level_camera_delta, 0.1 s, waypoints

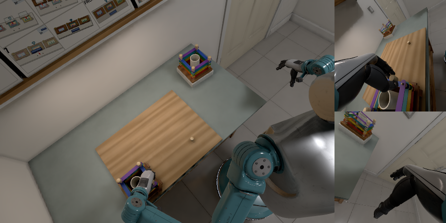R 514 901 611, 0 100 0, -32 0 95, 96, tips 15 -12 123, 21 106 124, 4 106 125. L -177 905 100, -1 100 4, -9 4 -99, 17, tips 15 -29 124, 21 -61 126, 5 -61 125. Base. Camera 1070, -11 89 44, 99 12 0

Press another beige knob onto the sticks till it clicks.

R500501500500500500500 L500502493499499500485t500497499i500504499m500500500 B500500500
